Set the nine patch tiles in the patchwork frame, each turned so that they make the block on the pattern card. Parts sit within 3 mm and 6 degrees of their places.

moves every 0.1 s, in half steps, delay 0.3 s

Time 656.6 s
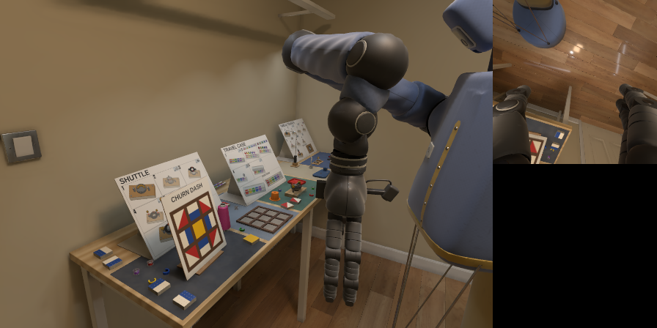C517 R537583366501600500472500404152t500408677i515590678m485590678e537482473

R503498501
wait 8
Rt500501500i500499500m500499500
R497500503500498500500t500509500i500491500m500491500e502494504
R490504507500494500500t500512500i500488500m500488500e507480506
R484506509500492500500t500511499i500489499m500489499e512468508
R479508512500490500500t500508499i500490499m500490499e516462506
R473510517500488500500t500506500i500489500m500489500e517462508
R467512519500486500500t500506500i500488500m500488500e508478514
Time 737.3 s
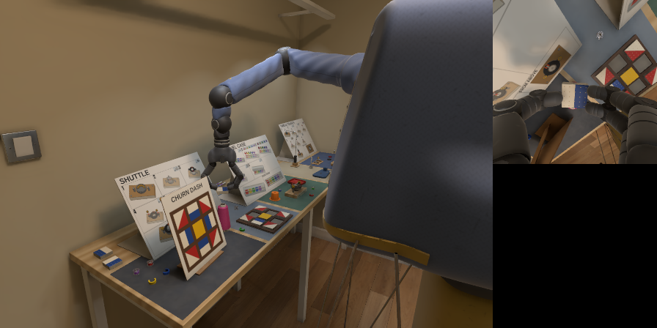C517 R475609520499600499600501502037t500469659i515528660m485528660e547482592

R569558530502544499500
R563560522500538500500e568560526
R553558517500534500500e563558522
R540552512501526502500
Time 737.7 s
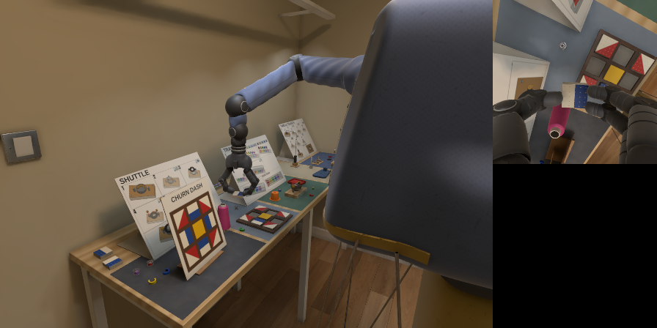C517 R491620530500600500594500467037t500469659i515528660m485528660e561491599

R528546506501518502500
R517534502500510500500
R507522500
R502510499
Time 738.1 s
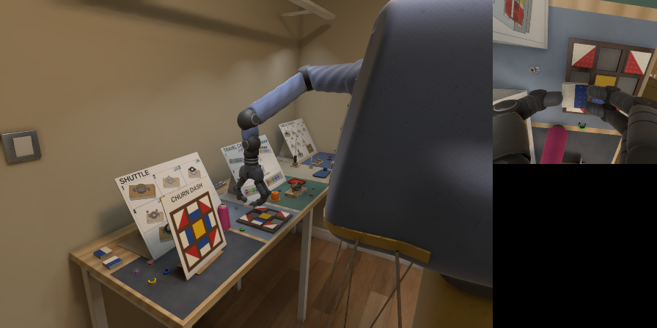C517 R501633534500600500584500446037t500469659i515528660m485528660e571502602

hold
hold
hold
hold
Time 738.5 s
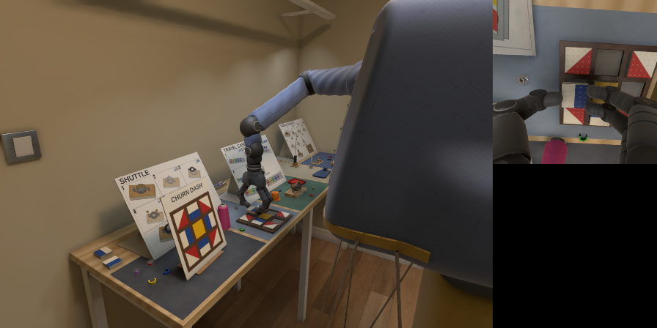C517 R503638534500600500582500443037t500469659i515528660m485528660e571504602

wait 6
R499496496
hold
hold
hold
R503502498t500504498m500498500
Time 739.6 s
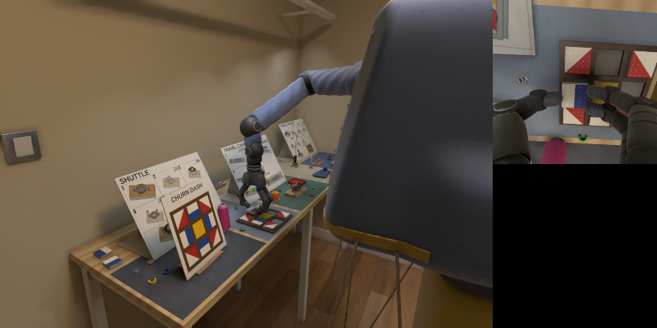C517 R503638534500600500582500443037t500469659i515528660m485528660e571504602

R506506498
R503508498
R500508497
R500508497
R502508499
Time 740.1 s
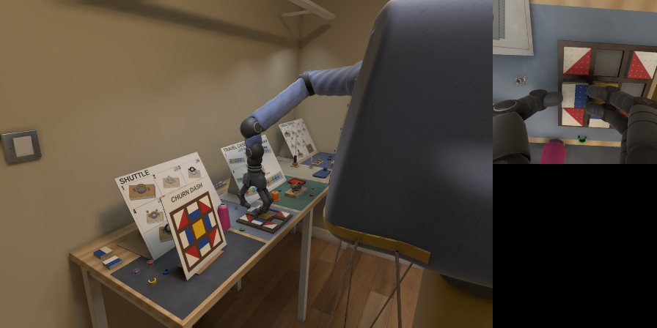C517 R503639534500600500582500443037t500469659i515528661m485529661e571505602

R502506499
hold
hold
hold
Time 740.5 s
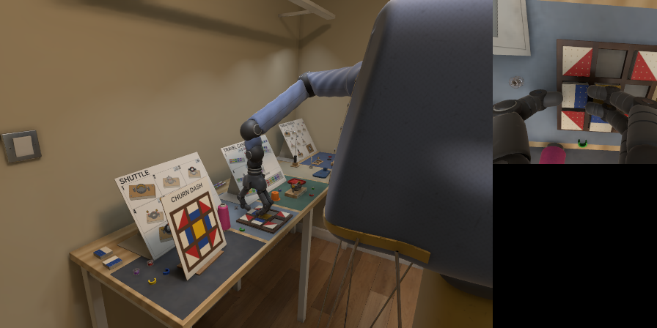C517 R504642534500600500583500444037t500469659i515528661m485529661e571507602

Rt500502499i500498500m500499500
R500496497t500499500i500499500m500499500
Rt500498500i500502500m500502500
Rt500497500i500503500m500503500
Rt500496500i500505500m500505500
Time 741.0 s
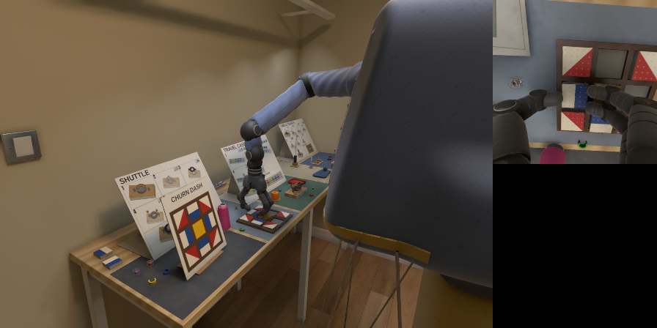C517 R503642534500600500583500444037t500469659i515528661m485529661e571507602

hold
Rt500499500i500502499m500502499
R500494497
R496480495
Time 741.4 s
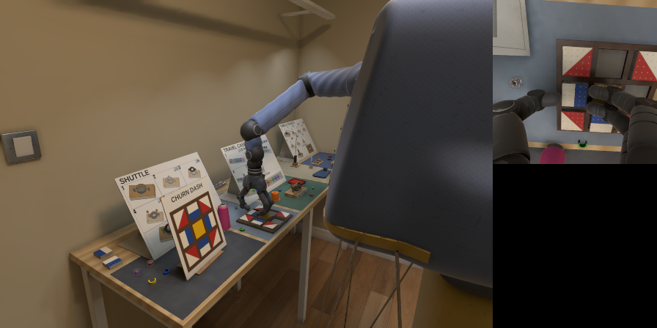C517 R503642534500600500583500443045t500465659i515532661m485533661e571507602

R490460493e496474501
R472438486
R453422478t500498502i500502502m500502502
R432414471502498499500
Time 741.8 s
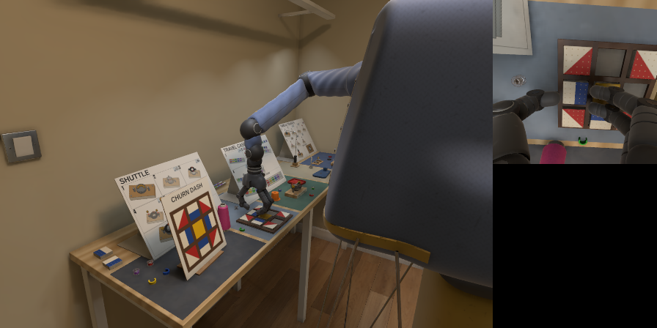C517 R502637534500600500582500443045t500465659i515533660m485533660e570504602

R418410465502496499500t500498501i500502501m500502501e426448473
R411410460e423444468
R409412457499496498500e426446466
R406416456e425452462
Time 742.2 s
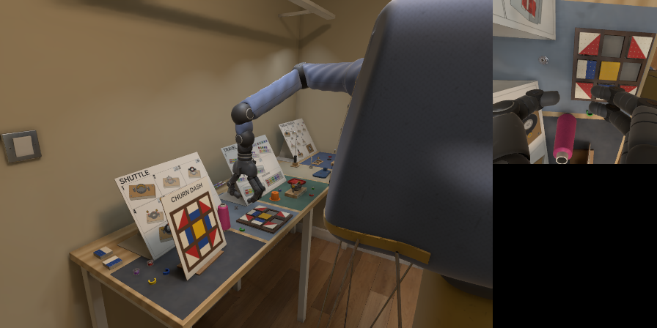C517 R488619528500600500583501445049t500464660i515535662m485535662e558493598

R405420455500498500500e426456459
R405424452e423458453
R403426449501496502500e421460447
R405432445e425460444
